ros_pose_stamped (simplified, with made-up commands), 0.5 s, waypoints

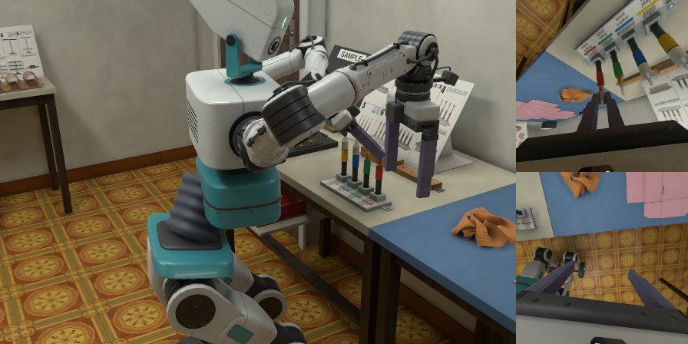R 306 -405 243, 0 0 -100, 0 -100 0, 128. L 421 -41 151, 69 -19 -70, 26 96 0, 18. Base. Camera -241 -1393 718, 22 90 -39, 97 -24 -2
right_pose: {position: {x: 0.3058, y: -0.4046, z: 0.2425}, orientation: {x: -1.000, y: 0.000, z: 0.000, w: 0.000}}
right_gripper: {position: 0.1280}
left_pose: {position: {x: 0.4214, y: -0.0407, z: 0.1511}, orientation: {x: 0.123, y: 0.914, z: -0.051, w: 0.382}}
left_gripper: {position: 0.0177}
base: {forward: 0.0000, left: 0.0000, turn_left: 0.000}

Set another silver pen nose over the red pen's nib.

right_pose: {position: {x: 0.3068, y: -0.4038, z: 0.2419}, orientation: {x: -1.000, y: -0.001, z: 0.000, w: 0.000}}
left_pose: {position: {x: 0.4209, y: -0.0404, z: 0.1331}, orientation: {x: 0.123, y: 0.915, z: -0.051, w: 0.382}}
left_gripper: {position: 0.0000}
base: {forward: -0.0005, left: 0.0001, turn_left: 0.000}
